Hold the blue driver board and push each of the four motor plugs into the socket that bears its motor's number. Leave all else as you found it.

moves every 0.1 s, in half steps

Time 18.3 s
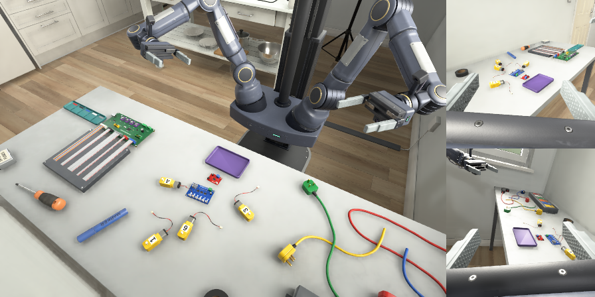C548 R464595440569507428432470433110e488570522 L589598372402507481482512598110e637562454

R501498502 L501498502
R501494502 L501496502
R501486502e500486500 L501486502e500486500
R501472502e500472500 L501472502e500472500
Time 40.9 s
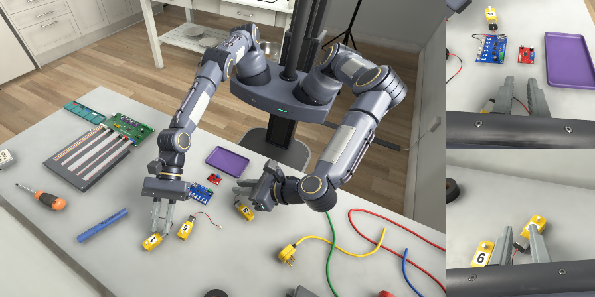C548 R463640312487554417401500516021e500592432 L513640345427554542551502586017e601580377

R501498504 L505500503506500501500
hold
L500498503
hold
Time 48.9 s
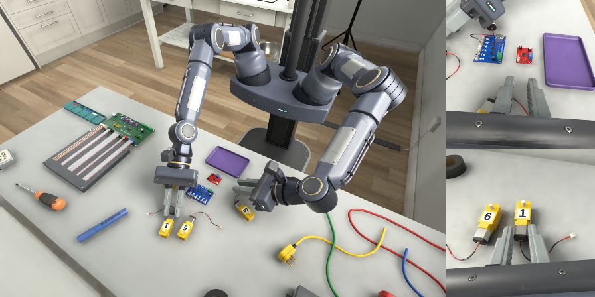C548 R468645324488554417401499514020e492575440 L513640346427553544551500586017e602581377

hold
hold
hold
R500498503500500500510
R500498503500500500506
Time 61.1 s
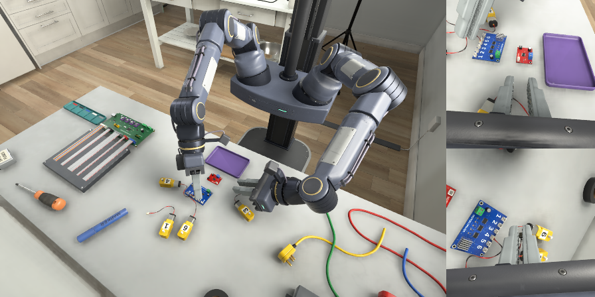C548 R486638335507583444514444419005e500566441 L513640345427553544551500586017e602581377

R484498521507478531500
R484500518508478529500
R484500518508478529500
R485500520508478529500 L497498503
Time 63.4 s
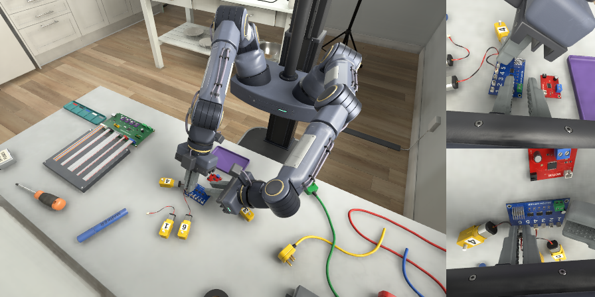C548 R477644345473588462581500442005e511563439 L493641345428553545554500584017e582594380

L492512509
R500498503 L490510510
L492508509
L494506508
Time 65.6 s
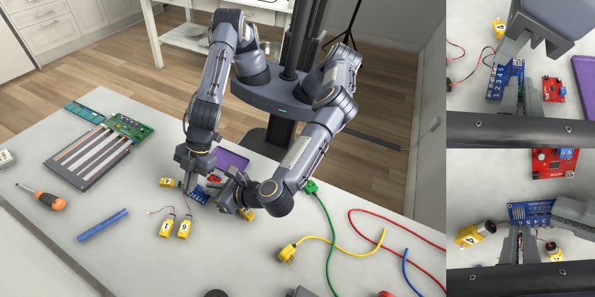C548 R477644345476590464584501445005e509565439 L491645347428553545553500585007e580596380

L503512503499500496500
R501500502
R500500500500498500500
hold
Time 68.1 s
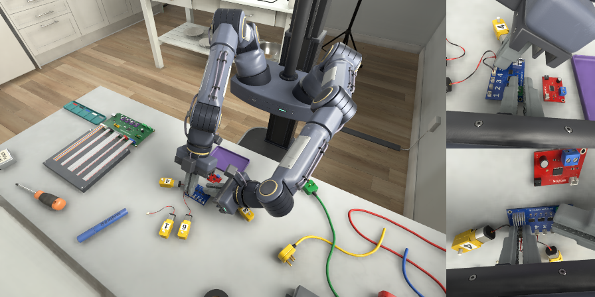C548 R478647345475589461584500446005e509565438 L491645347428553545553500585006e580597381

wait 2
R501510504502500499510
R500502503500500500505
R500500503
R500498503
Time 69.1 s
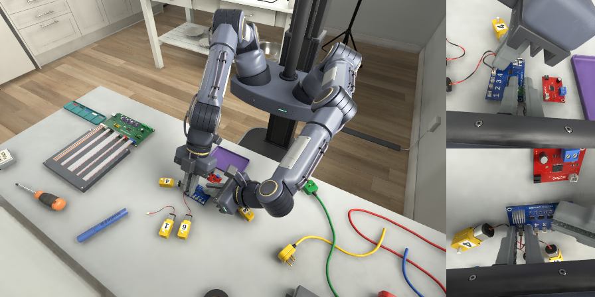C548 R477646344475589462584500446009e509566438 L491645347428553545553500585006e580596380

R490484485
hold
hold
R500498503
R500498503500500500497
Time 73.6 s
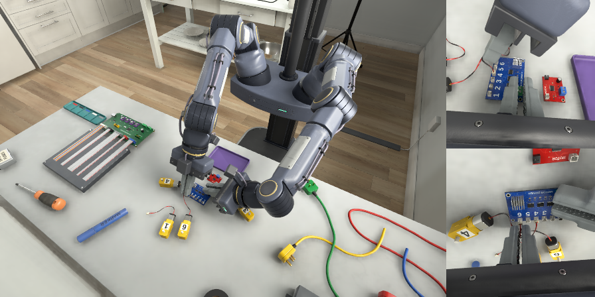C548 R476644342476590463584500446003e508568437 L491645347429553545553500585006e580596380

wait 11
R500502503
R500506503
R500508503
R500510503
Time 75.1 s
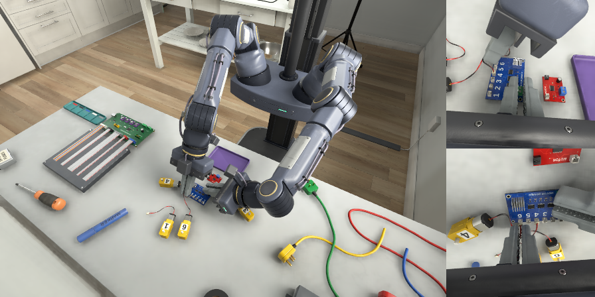C548 R476645342476589462584500446003e508569437 L491645347428553545553500585006e580596380

R500512503
R500512503
R500502503
R500492503
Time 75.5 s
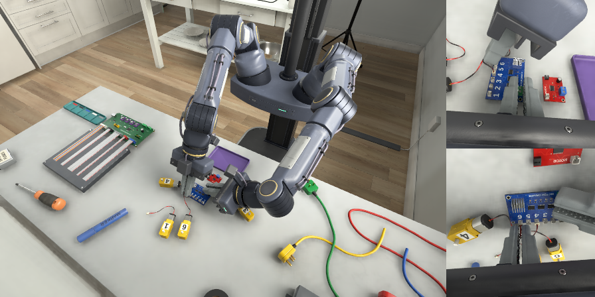C548 R476645342476589462584500446003e508569437 L491645347428553545553500585006e580597380

R500490500
hold
hold
R500498503
R501496504501500502512
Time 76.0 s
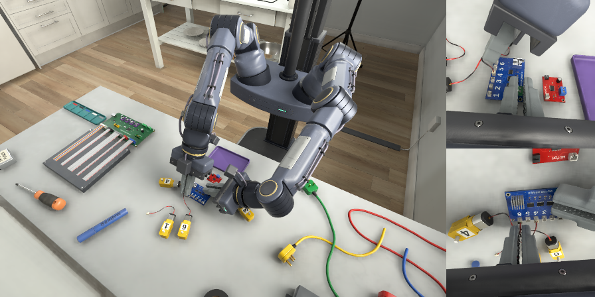C548 R475644342476590463584500446003e508569437 L491645347428553545553500585006e580596380

R503490507502494506500
R508484509503486510500
R509482514504478515500
R509484514506472521500
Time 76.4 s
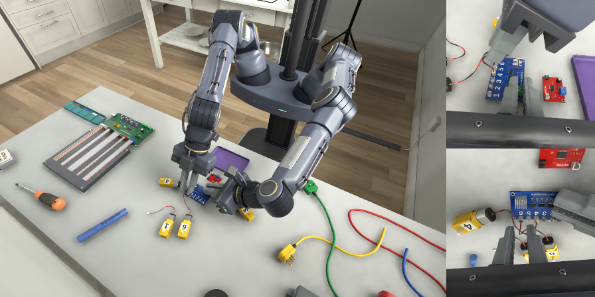C548 R476642343474589463588506452015e509565439 L491645347428553545553500585006e580596380

R503486513508470522500
R497488513509470521500
R492488512509472521500
R488492510509472521500
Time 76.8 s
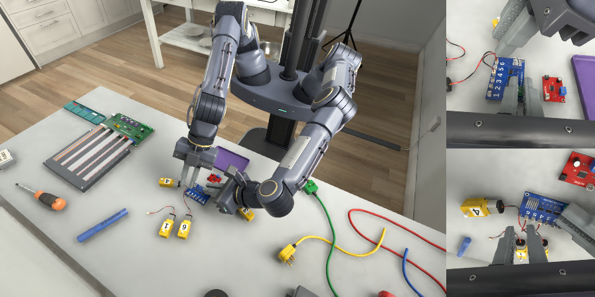C548 R477639346469587461594522473015e511560441 L491645347428553545553500585006e580596380

R486492509509472521500
R485494507510472522500
R484494505510472522500e491500502
R483494504512472521500
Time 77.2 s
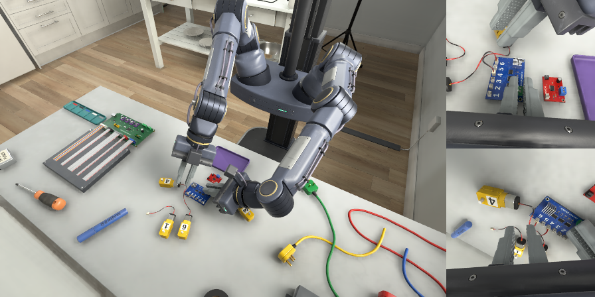C548 R474638347463584460592539495015e510559442 L491645347428553545553500585006e580596380

R483496501512474521500
R485496497512472521500
R486498496512472521500
R485498494512474521500
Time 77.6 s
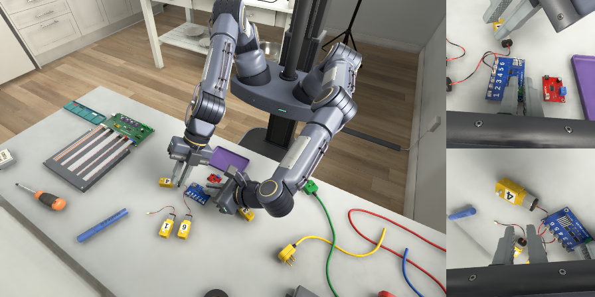C548 R470637346458581460582553520015e509560442 L491645347428553545553500585006e580596380

R487500493513474523500
R485500491513474523500
R485500491513476523500
R487500490513476523500
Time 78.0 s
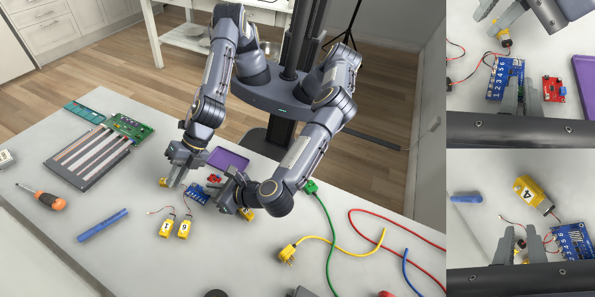C548 R467637344452578459567563541015e510562440 L491645347428553545553500585006e580596380

R490500490515474521500
R487500490515474521500
R487502490516476523500
R488502489516476523500
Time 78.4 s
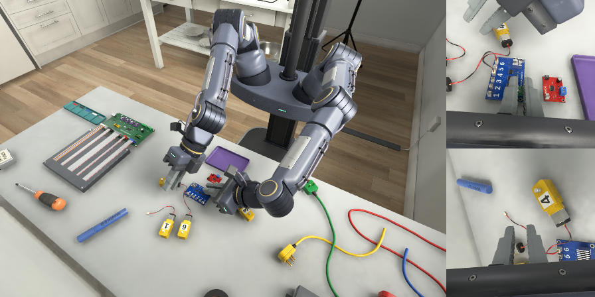C548 R464638342448575458549566557015e510566438 L491645347428553545553500585006e580596380

R488502489516476523500
R487500490515476521500
R488502492518476522500
R488500489516478523500
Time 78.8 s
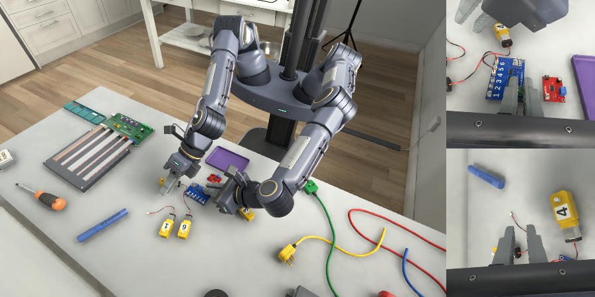C548 R461638339443570458523563574015e510569436 L491645346428553545553500585006e580596380

R488502489516478523500
R488500489518478522500
R487500490519478523500
R487502490519478523500
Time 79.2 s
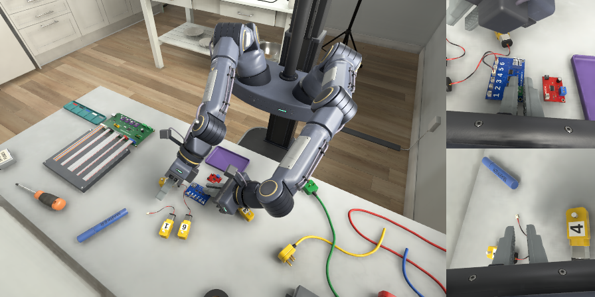C548 R459639337439567457504556583015e510574434 L491645346428553545553500585006e580596380

R487502490519478523500
R487502490520480522500
R487502490520480522500
R488504489519480523500
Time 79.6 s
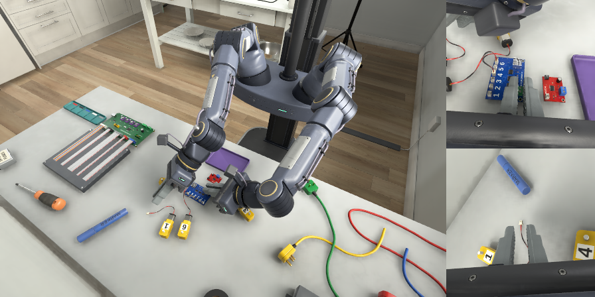C548 R456640334435562457479540589015e510579432 L491645346428553545553500585006e580596380

R488502489520480525500
R488504489522480524500
R488504489522480524500
R490508490522482524500
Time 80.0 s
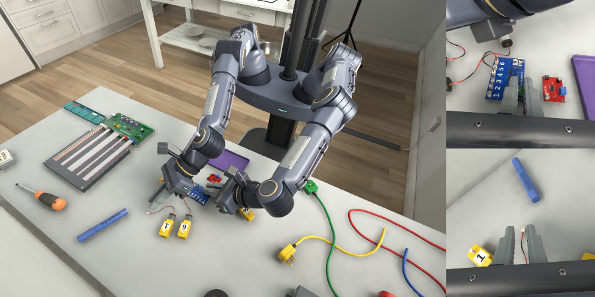C548 R453641331431557456460520589015e510585430 L491645346428553545553500585006e580596380

R489508493520484522500
R492510496518484519500
R493512498513488513500
R496510498506494508500
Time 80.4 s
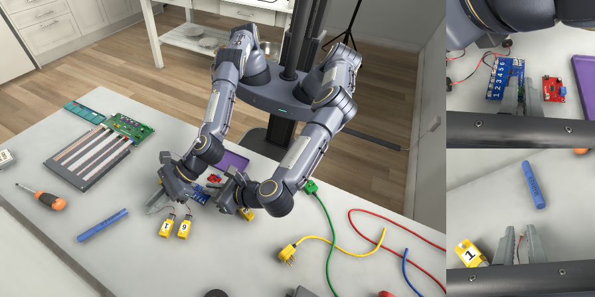C548 R452643329428554456450503586015e510591429 L491645346428553545553500585006e580596380

R498506501504498505500
hold
hold
R494504499
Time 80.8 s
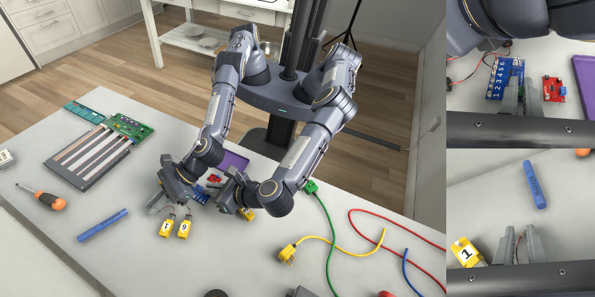C548 R451644329427553456448499586015e510593429 L491645346428553545553500585006e580596380

R489508496499498498500
R490512498
R494506499
R498506501
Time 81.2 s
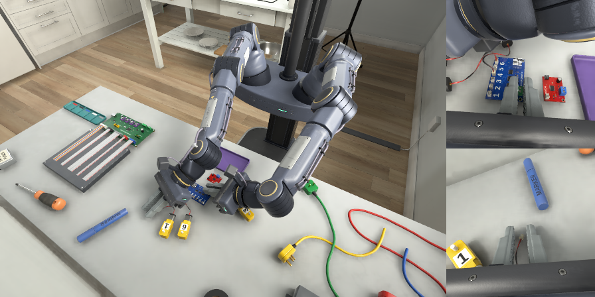C548 R449646328428553455447500585015e509597429 L491645346429553545553500585006e580596380

R500506503
hold
hold
R500502503500500500494
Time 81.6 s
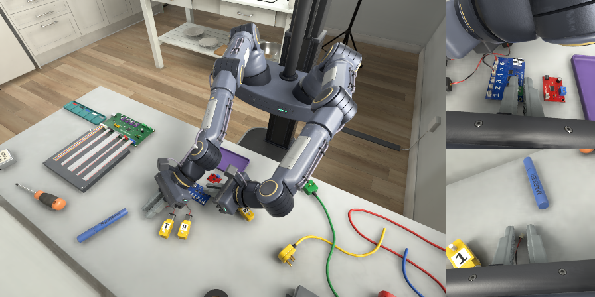C548 R449647328428553455447500585015e509598429 L491645346428553545553500585006e580596380

hold
R500502503500500500493
R500502503500500500497
hold
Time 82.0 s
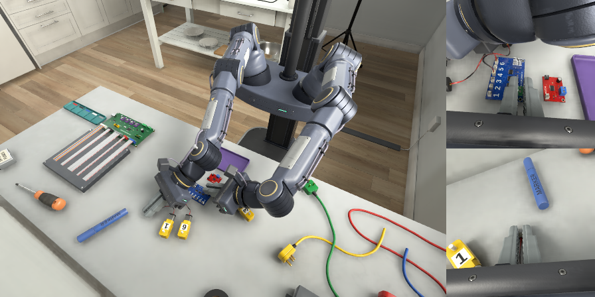C548 R449647328427553456448500585005e509599429 L491645346428553545553500585006e580596380

R500502503500500500497
hold
hold
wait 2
R501486504 L501508504500500497506
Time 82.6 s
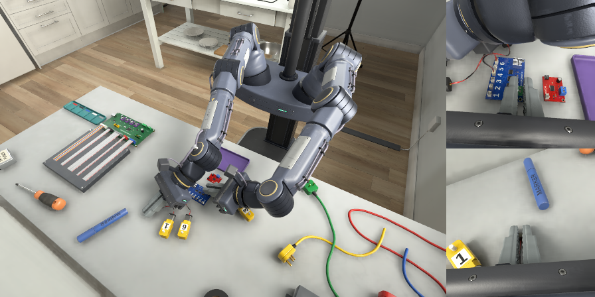C548 R449647328427552455448500585005e509599429 L491645346428553545553500585006e580596380

R507470505500498500500 L501506504
R519452508500490497500 L501502504500500500500
R536444512503484495500
R550446514506480492500 L501500504
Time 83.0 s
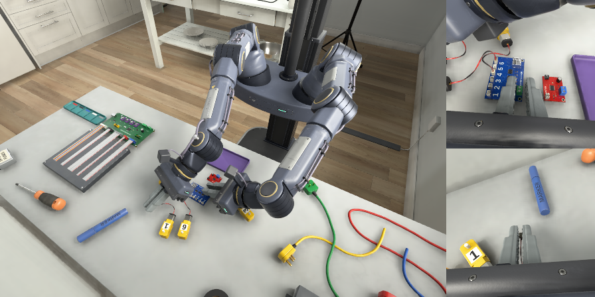C548 R453638329431554451442500582005e510584431 L491645346428553546553500585012e580596380

R563460511510476490500 L503498503
R568476504510474490500 L503496503500500503500
R570488500511474488500
R570498500514476486500 L503498503503500503500
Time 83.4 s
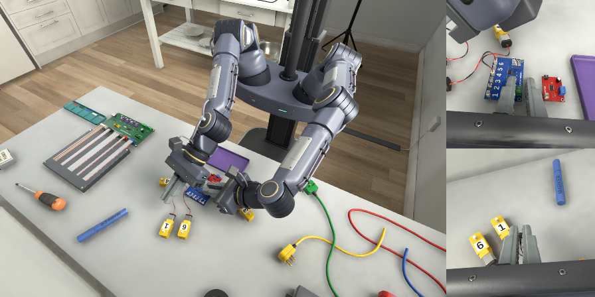C548 R465633329443561445430499571005e510570436 L491645347428552546553500585012e581596380

R569500503516476485500 L500498503504500505500
R562508509520480481500
R548512515526486479500 L503498503501500504500
R536516519531490478500 L503496503502500506500
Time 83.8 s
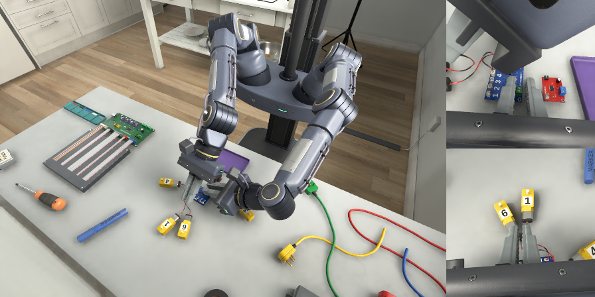C548 R480634331462577449419499559005e506570437 L491645347426549547554500584012e581598380

R529520523529492479500
R523524525529494479500 L503498503501500502500
R519526526528496480500
R512526524523498484500
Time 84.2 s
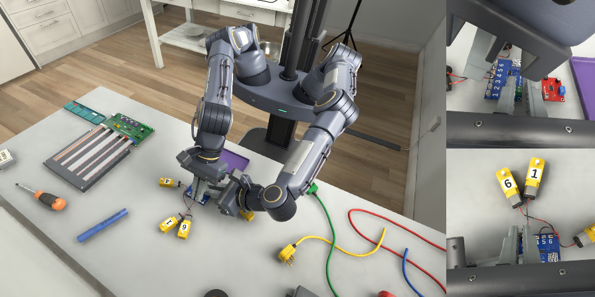C548 R485639335477591466416500555005e505579434 L491645346425547547553500585012e582598379

R506522521517500489500
R504512515511500494500
hold
hold
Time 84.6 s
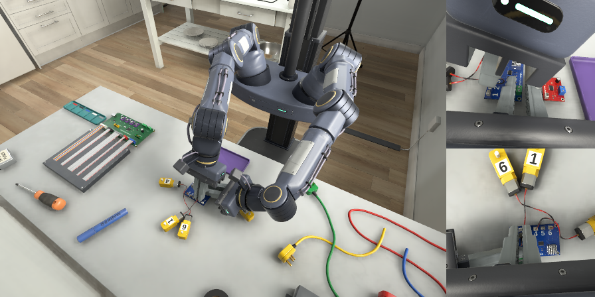C548 R486643337483595474416500554005e507586431 L491645346425547547553500584012e582598380

hold
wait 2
R499498506
hold
hold
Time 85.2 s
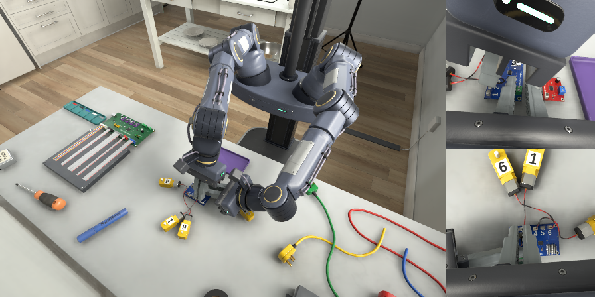C548 R486642337482595474416500554005e507586431 L491645346425547547554500584012e582598380

hold
R501500507 L500498503500500500495
hold
R501502507 L501498504500500500495
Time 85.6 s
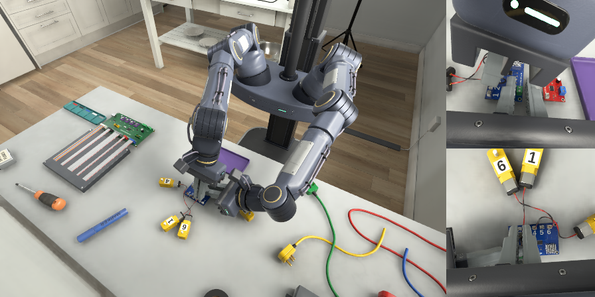C548 R486643338483595474416500554005e506585431 L491645346426547547554500584011e581599380

R501504507 L501500504
R501504507 L501502504500500500497
R501504504 L501504504499500498500
R501504504 L501508504499500496500
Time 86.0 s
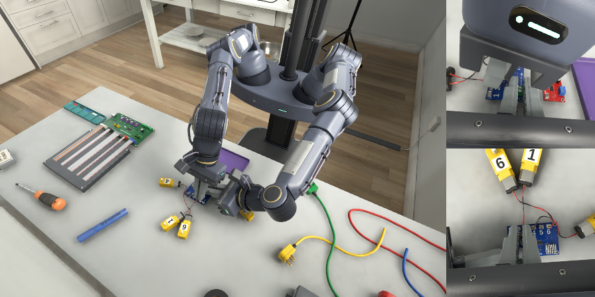C548 R486644338482595474416500554005e505584432 L491645346425547547553500585006e581599380

R501504504 L501512504
hold
hold
hold
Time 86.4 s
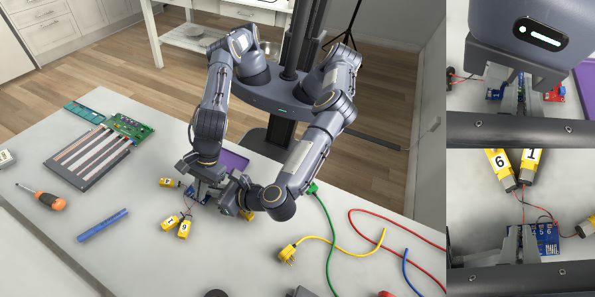C548 R486644339482595474416500554005e505584432 L491645346426548547553500585006e581599380

R503506500500500500508
R504510499500498500500
R504508499
R499500498
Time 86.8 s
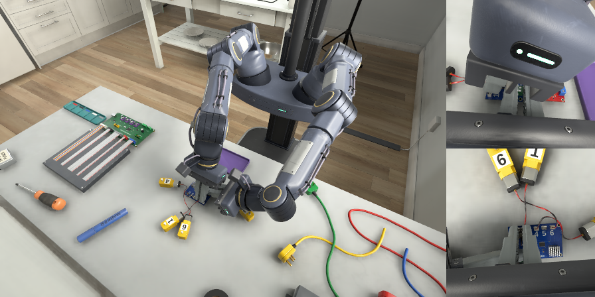C548 R486646338483595474416499554005e506586431 L491645346426547547553500585006e581599380

R497498497
R497498497
R496496498496500501500
R496496498494500502500
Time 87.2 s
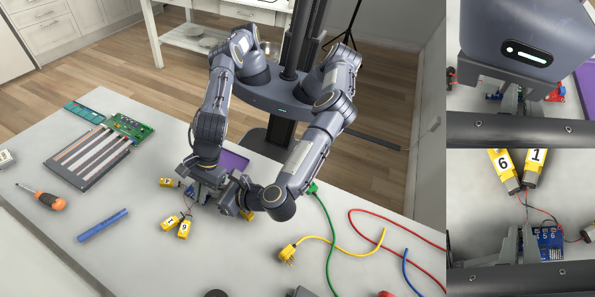C548 R486646337483595473416500554005e507588431 L491645346426547547553500585006e581599380

R497496500495500504508
R497496500497500503500
hold
hold
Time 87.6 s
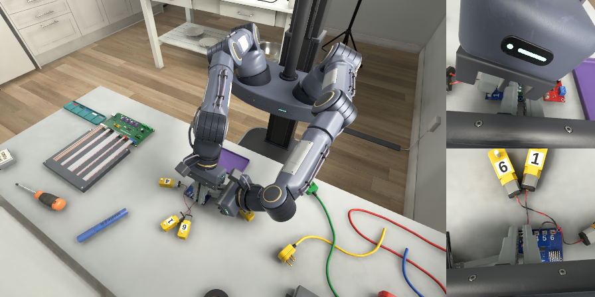C548 R485645337481594471416500554005e506585432 L491645346426547547553500585006e581599380

hold
hold
hold
hold
hold
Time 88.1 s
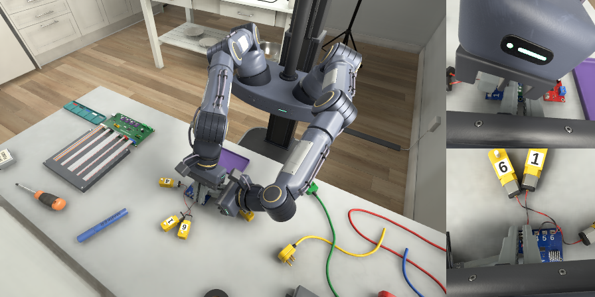C548 R485645337481594471416500554005e506585432 L491645346426547547553500585006e581599380

R500498500498500501500
hold
hold
hold
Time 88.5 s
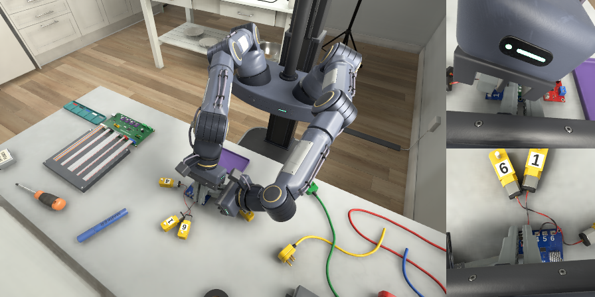C548 R485645336481594471416500554005e506585431 L491645346426547547553500585006e581599380

R501498504500500500504
hold
R503494503
R504488499
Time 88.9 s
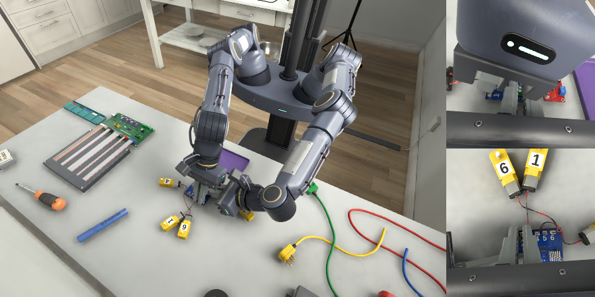C548 R486645336481594471416500554005e506585432 L491645346426547547553500585006e581599380

R506488495498500501500
R508494491496500501500
R506500492
R505500496
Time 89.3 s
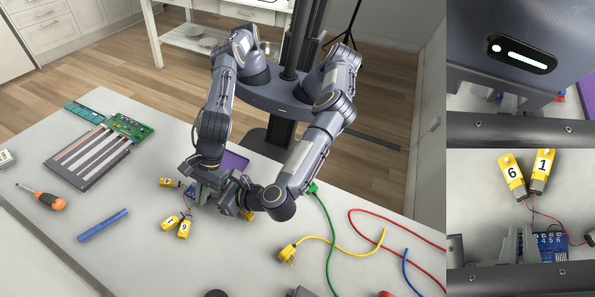C548 R487644334481593469416500554005e508587430 L491645346426547547553500585006e581599380

hold
hold
hold
R499500506498500501500
R499502506
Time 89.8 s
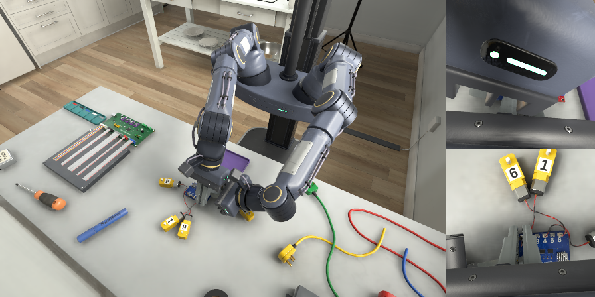C548 R487644334480593469416500554005e508587430 L491645346426547547553500585006e581599380

R498502504
R500504503
hold
R500504503
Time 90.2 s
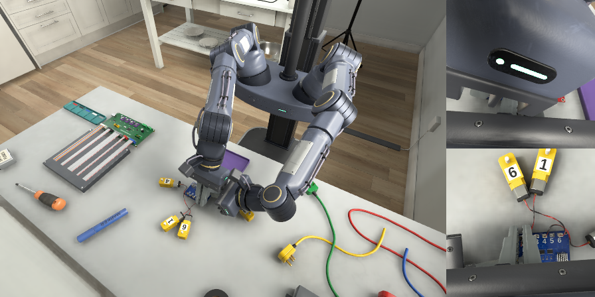C548 R487644334480593468416500554005e508586431 L491645346426547547553500585006e581599380

R501506504
R501506504
R501506504
R501508504
hold
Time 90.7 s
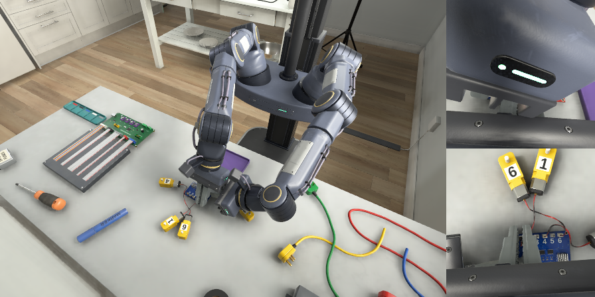C548 R487645334480593468416500554005e508586431 L491645346426547547553500585006e581599380

hold
R501508504500500500490
hold
R501510504
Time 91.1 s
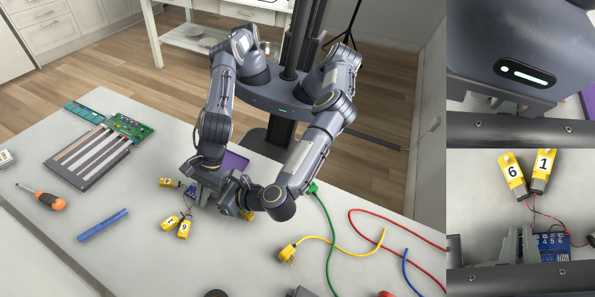C548 R487645334480592467416500554005e507585431 L491645346426547547553500585006e581599380

R501512504
R501514504
R501518507
R501520507
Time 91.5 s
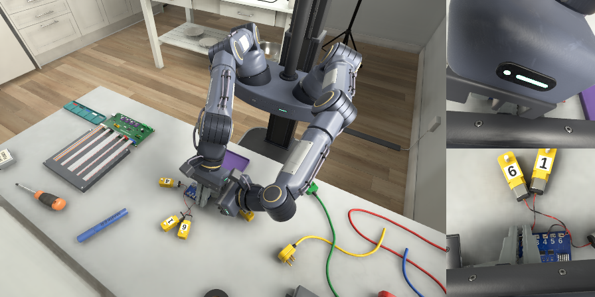C548 R487645334480592467416501554005e507585431 L491645346426547547553500585006e581599380

R501522507
R501522507
hold
R501522507504500499500
hold
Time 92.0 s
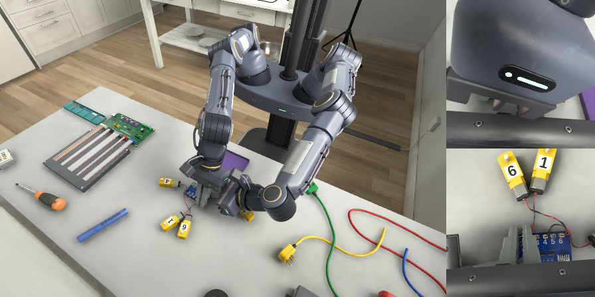C548 R487646334480592467416501554005e507585431 L491645346426547547553500585006e580599380

hold
R501512504503500500510
R501504504500500500505
R500502503
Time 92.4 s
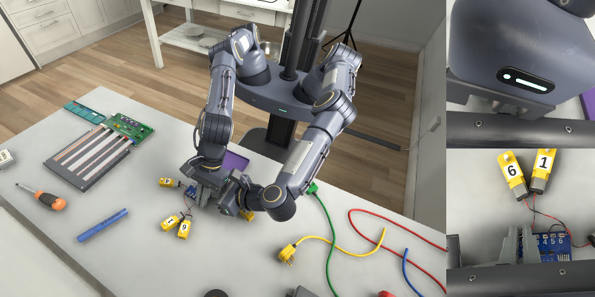C548 R487646334479592467416500554005e507584432 L491645346426547547553500585006e581599380

hold
R500500503
hold
R501496504503500500500
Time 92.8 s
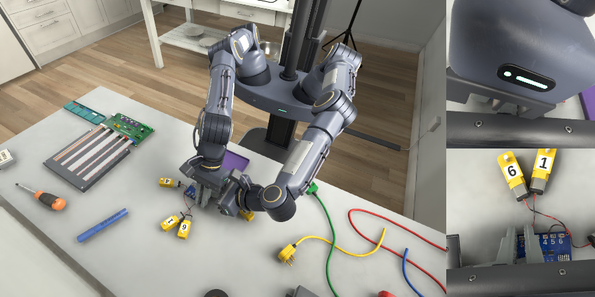C548 R487646334480592467416501554009e507584432 L491645346426547547553500585006e581599380

R502490506
R504490505502500499500
hold
R500500503
